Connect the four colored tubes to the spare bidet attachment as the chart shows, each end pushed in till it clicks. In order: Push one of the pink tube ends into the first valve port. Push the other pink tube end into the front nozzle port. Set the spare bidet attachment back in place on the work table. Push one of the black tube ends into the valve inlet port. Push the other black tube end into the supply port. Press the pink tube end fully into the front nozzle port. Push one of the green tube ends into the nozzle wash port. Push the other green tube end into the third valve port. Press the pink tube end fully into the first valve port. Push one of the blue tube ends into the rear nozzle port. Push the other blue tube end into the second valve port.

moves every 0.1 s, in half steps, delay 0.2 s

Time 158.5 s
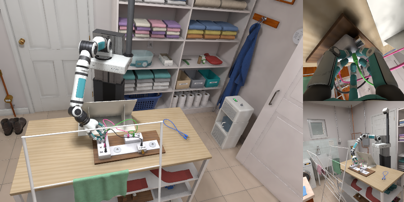C535 R445756495561580503579440515032t500480644i523493647m515521646r485521646l477493647e413631564

R493500502t500491504
R493500502t500490504
R493498502t500490504m499500500
R483492502t500489505
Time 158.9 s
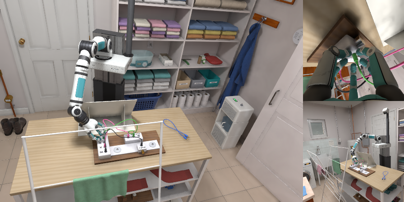C535 R444755495560580503579440515033t500479645i524493647m515521646r485521646l476492647e413631564

R469484501
R457476497t500490504
R454470487503502500500t500500501i498500500m500499501l502501500
R475468463504508501500t500507497i497501499m500499500r501499500l502501499
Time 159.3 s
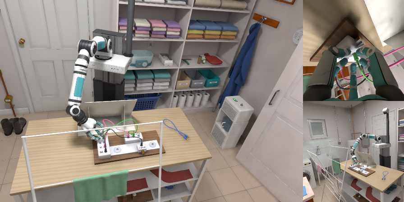C535 R440753495560580503579440514037t500471649i524493647m515521646r485520646l476492647e410630565

R501472443507512500500t500512495i493502497m496495497r504495498l507502497
R520480435507510500500t500505498i499500500m499498500r501499500l501500500
R529488436507508500500t500503499i498501499m498498499r501499499l502501499
R531494453t500504499i495502498m497495498r503497498l505502498
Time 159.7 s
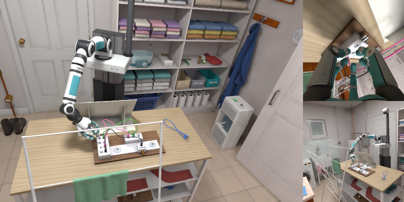C535 R437747486560580502580440507029t500478646i519494645m513518645r487518645l480494645e410635563

R528500471t500499501i502499501m500501501r500500501l498499501
R515500487t500498501
Rm502503502
hold
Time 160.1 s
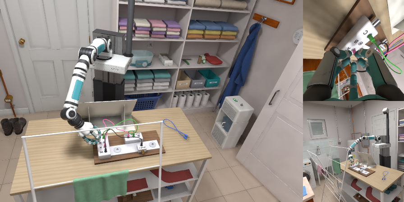C535 R443747476560580503580440504027t500478646i520494646m512517646r487518646l480494646e413644562

hold
R513506503500502500500
R528514504500504500500
R529520505
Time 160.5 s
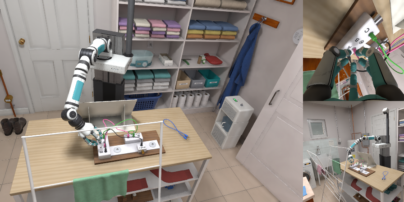C535 R443747476560580503580440504029t500477646i521493647m513518647r487518646l479493647e413644561

R520520503
R513520503
R510514503t500502500i499501500m499498500r501499500l501501500
R508506503t500505500i495502500m497495500r503496500l505502500
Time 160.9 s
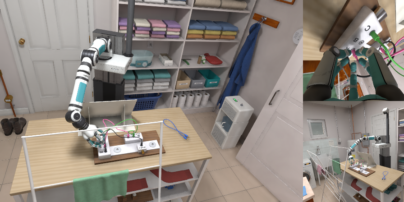C535 R449752476560580502580440502029t500477646i521493647m513518647r487518646l479493647e416647561

Rt500508500i492503500r505493500l508503500
R502498504t500505500i495502500m497496500r503496500l505501500
R502498504t500505500i495502500m496495500r503496500l505502500
R503498502t500501500i498501499m498498499r501499499l502501499
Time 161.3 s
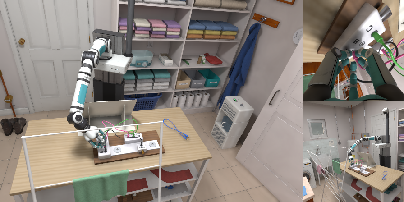C535 R451753476560580502580440503019t500483647i516495647m511515647r490514647l484495647e417648561

R503498502t500504498i493502497m495495496r504494497l507502497
R503498502t500506497i491502496m494493495r506493496l508503496
R503498502
hold
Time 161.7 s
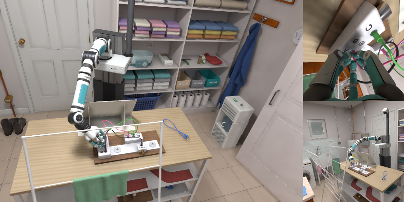C535 R452753476560580502580440503011t500487646i511497645m510511646r491510646l489496645e417647561

R500500503
R500504503l505501497
R499508502
R498514503
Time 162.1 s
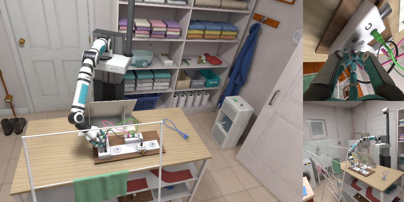C535 R452753476560580502580440503009t500489645i510497645m510510646r492509646l490497645e417648561

R496518505
R496522505
R498522503i496501497
R499522504r504494496
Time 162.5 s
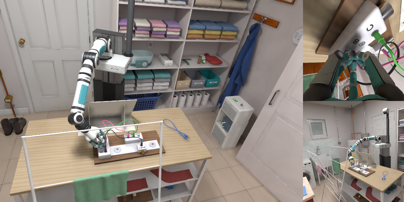C535 R452754476561579501579439503011t500489645i509498645m511512646r493511646l490497645e417650561

Rr504493496l504501498
Ri496500498
hold
R501518506t500502499l504500498
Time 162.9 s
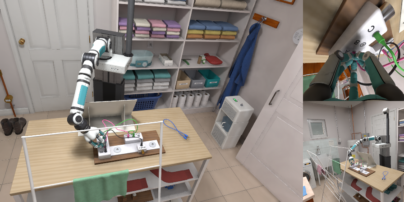C535 R451755476561579502579439503012t500490645i509498644m511513647r493512646l490498644e417651561

R501512506t500498500i501498500m495496497r501496498l500499500
R501504506t500491501i509496501m500503499r496503499l492496501
Rt500486502i514494502m504507500r493508500l486494502
R498502503m504508500r493509501
Rm504508501
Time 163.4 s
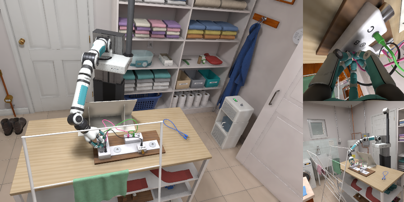C535 R451755476561580502579439502021t500481646i516495645m512515646r489514645l484495645e417650561

R495496504t500494502m503506501r498503501
R494498505t500494501m503505501
R492498504t500493502i501500500
R493498502t500493502
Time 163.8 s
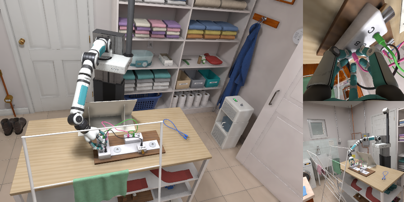C535 R451755476560580502580440502033t500478645i523492646m515521646r485521647l476492647e417649561

R493498502
R495498504t500493503m500500501
R493494502
R480484503500502500500t500493503m499499500
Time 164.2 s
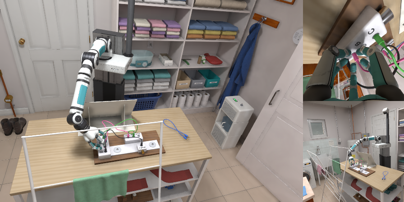C535 R450755476560580502580440503035t500476645i524492646m516523647r485521647l476492647e416649561

R463472502500506500500
R450450502500508500500t500498501m499498499
R448428503498508499500t500503499
R458400506497506500500t500505498
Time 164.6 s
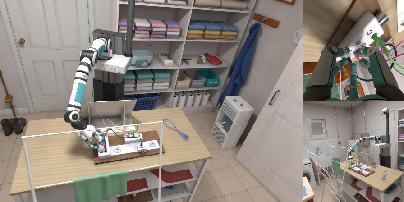C535 R443749476560580500580440500039t500470648i524492646m516522647r485521647l476492647e413643562

R475380509495500504500t500505499i499500500m499499500r501498500l502501500
R496368512487492510500t500503499i498501499m499498499r502498499l502501499
R514370518482484517500t500505498i493502497m496494497r505494497l507502497
R546384528480476520500t500502500i498500500m499498500r501499500l501500500
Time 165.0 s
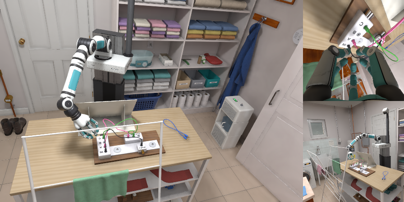C535 R437726477558582495582443502033t500475647i523493646m515520646r486520647l477493646e411621567

R575404540481468521500t500503499i498501499m498498499r502497499l503501499
R596422546481464521500t500499501i502499502m501502502r499502502l498500502
R605438548481462521500m500501501r499501501
R609460548481458521500
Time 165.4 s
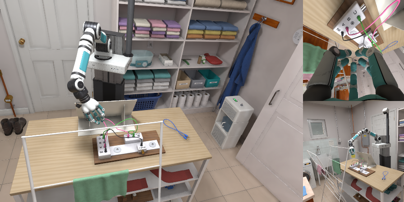C535 R451705484546589493586458528027t500478646i520493645m513518645r488517646l480494646e421600579

R611480550483458519500
R612494548482458517500
R612500548482456517500
R610504547481456515500
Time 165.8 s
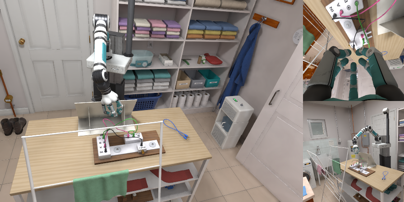C535 R475700494535593493578476558029t500477647i522493647m513518646r487518647l478493647e434592587

R607504544482456514500
R604504545480456513500
R604504545479456511500
R603504546479458511500
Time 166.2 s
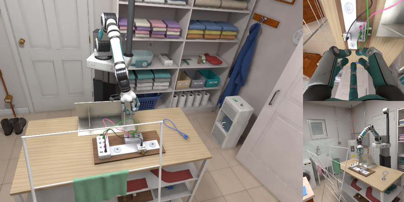C535 R501702504526596489552496585029t500477647i522492647m513518646r487518647l478493647e446591592

R603508546480458510500
R602516548480456510500
R601524550480456510500
R601530550478456509500
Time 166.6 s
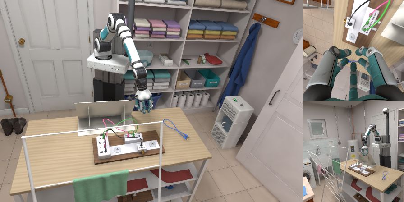C535 R521704513523596483526511596029t500477647i522492647m513518646r487518647l478493647e457592597

R601536552480456507500
R601540552480456507500
R603544554480454507500
R604544555481454505500
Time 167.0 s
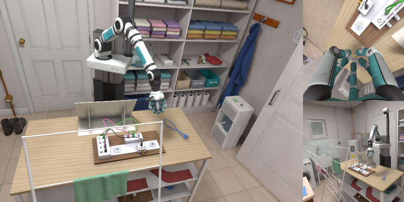C535 R546713524524594475489528595029t500477647i522492647m513518646r487518647l478493647e468598600

R606544556479456504500
R606546556479458501500
R604550555479458501500
R597562547480460500500
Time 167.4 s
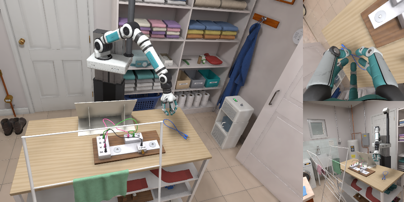C535 R566722534528591471462539584029t500477647i522492647m513518646r487518647l478493647e481607604

R589576535480464500500
R565586520483470499500
R545586507487478500500
R527572498491484498500
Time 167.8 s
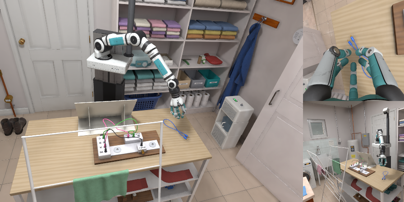C535 R586738542535587467441548564029t500477647i522492647m513518646r487518647l478493647e492623606

R518556496494490498500
R507530498496496499500
hold
hold
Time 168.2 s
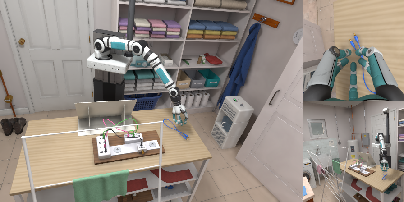C535 R591751541538586466435551557029t500477647i522492647m513518646r487518647l478493647e495636605

R496496502500500497500
hold
R499498502500500500500
hold
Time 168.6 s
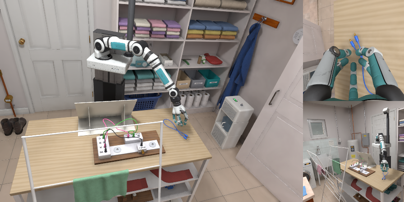C535 R591751541539585466436552556029t500477647i522492647m513518646r487518647l478493647e495636605

hold
R505514496497500498500
R513534490495500494500
R522556481492500491500
